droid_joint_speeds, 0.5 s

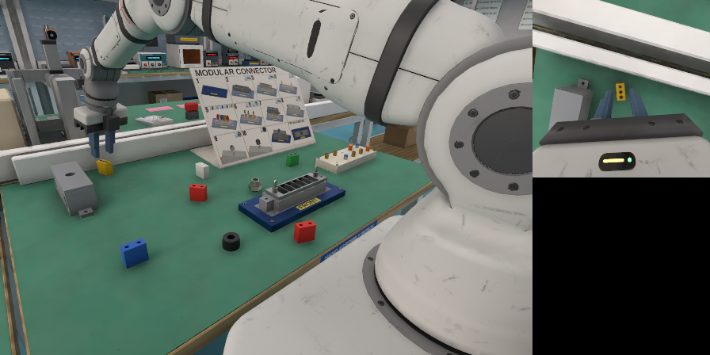R joints -7 70 43 5 51 -16, 855 109 68, 25 10 -96, 35 -94 0, 30. Torso joints 529. Base. Camera 26 275 346, 67 -61 -42, -66 -75 4

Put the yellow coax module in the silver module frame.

[0.00, 0.05, 0.04, 0.03, -0.11, -0.04, 0.73, 0.000, 0.000, 0.000, 0.000]
